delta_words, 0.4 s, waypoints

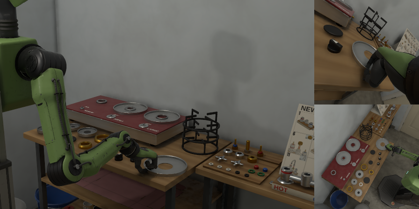R -19 760 1503, 16 98 10, 82 -19 54, 0, tips 18 39 106, 19 53 108, 7 44 67, -10 41 59. Base. Camera 1559, 1 30 95, 100 -2 0

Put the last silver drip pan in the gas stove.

R left 1 up 66 away 8 cw 3 tipright 1 open 1t505528474i507472474m500501497r500501498 B500500500
